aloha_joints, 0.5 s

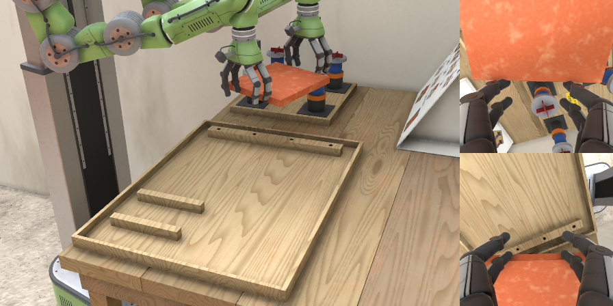R joints -32 14 77 21 121 146 -17, 535 57 976, -1 1 -100, -98 18 1, 84, tips 18 -50 147, 18 50 146, -18 50 146, -18 -50 146. L joints 14 10 74 36 106 165 82, 578 299 987, 0 1 -100, -99 17 0, 85, tips 18 51 146, 18 -50 147, -18 -50 147, -18 50 147. Torso joints 689. Base. Camera 1350 -1053 1515, -55 70 -46, 80 60 -5
[0.237, 0.166, 1.299, 0.621, 1.842, 2.877, 1.429, 0.67, 0.018, 0.051, 0.146, 0.018, -0.050, 0.147, -0.018, -0.050, 0.147, -0.018, 0.050, 0.147, -0.551, 0.244, 1.352, 0.372, 2.111, 2.553, -0.300, 0.67, 0.018, -0.050, 0.147, 0.018, 0.050, 0.146, -0.018, 0.050, 0.146, -0.018, -0.050, 0.146, 0.689, 0.000, 0.000, 0.000]

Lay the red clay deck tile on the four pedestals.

[0.228, 0.170, 1.305, 0.599, 1.864, 2.900, 1.411, 0.69, 0.023, 0.056, 0.146, 0.018, -0.047, 0.146, -0.018, -0.050, 0.147, -0.018, 0.050, 0.147, -0.570, 0.286, 1.314, 0.386, 2.130, 2.549, -0.255, 0.67, 0.018, -0.051, 0.147, 0.018, 0.050, 0.146, -0.018, 0.046, 0.147, -0.018, -0.057, 0.145, 0.690, -0.001, 0.003, 0.032]
